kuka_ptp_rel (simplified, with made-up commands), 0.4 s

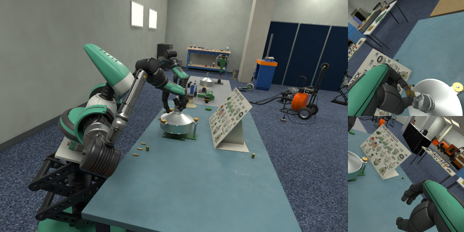R joints 149 85 -67 117 107 -97 30, 418 -303 317, 13 13 -98, 97 20 16, 36, tips 15 21 125, 23 72 126, 6 72 125, -10 40 66, -21 39 60. L joints 136 40 -71 91 109 -86 5, 535 70 290, 0 0 -100, -58 82 0, 1, tips 15 -35 124, 16 -57 125, 7 -45 63, -10 -42 56, -22 -42 51. Torso joints 81. Base. Camera 218 -1064 598, 24 90 -37, 97 -22 8

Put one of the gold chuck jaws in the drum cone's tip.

L: PTP_REL {A1 -1.36, A2 2.65, A3 -0.81, A4 5.73, A5 -3.13, A6 2.77, A7 4.91}
L: GRIP(0.0)
